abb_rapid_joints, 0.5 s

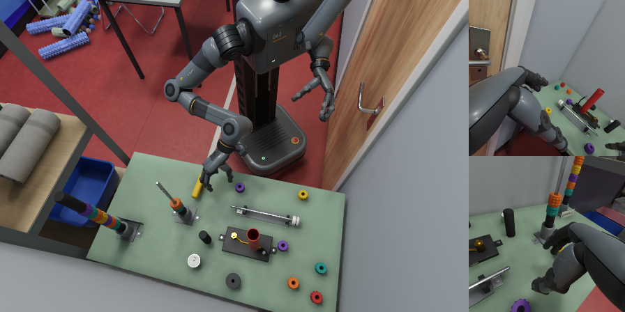R joints -24 48 2 136 1 -101 124, 396 -476 98, 42 -9 -90, -16 -99 3, 61, tips 17 8 124, 27 85 125, 6 86 125, -13 40 66. L joints 151 35 -113 144 -146 58 33, 381 -99 264, 24 -83 -50, -97 -26 -3, 96, tips 17 13 122, 29 -106 124, 6 -107 125, -18 -107 121. Torso joints 581. Base. Camera 786 -549 1051, -43 16 -89, 49 87 -8
T_ROB_R: MoveAbsJ [-23.9,48.5,1.6,135.6,0.7,-100.7,124.3], vmax, fine, tool0;
T_ROB_R: g_MoveTo 61.1;
T_ROB_R: Set_thumb [16.8,7.9,123.9];
T_ROB_R: Set_index [27.1,85.5,124.9];
T_ROB_R: Set_middle [5.6,85.6,124.9];
T_ROB_R: Set_ring [-13.1,40.2,66.3];
T_ROB_L: MoveAbsJ [150.8,35.3,-112.5,143.7,-145.9,58.5,32.7], vmax, fine, tool0;
T_ROB_L: g_MoveTo 96.0;
T_ROB_L: Set_thumb [16.8,12.6,122.0];
T_ROB_L: Set_index [29.1,-105.9,123.5];
T_ROB_L: Set_middle [5.6,-106.9,124.6];
T_ROB_L: Set_ring [-18.0,-107.0,121.0];
Set_torso [580.7];
Set_base [0.0,0.0,0.0];

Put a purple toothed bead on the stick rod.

T_ROB_R: MoveAbsJ [-20.7,47.7,-10.3,138.5,-3.8,-104.0,128.6], vmax, fine, tool0;
T_ROB_R: Set_thumb [16.9,7.6,123.9];
T_ROB_R: Set_index [26.8,85.7,124.9];
T_ROB_R: Set_middle [5.6,85.8,124.9];
T_ROB_R: Set_ring [-13.2,40.4,66.3];
T_ROB_L: MoveAbsJ [150.9,35.3,-112.5,143.7,-145.9,58.4,32.7], vmax, fine, tool0;
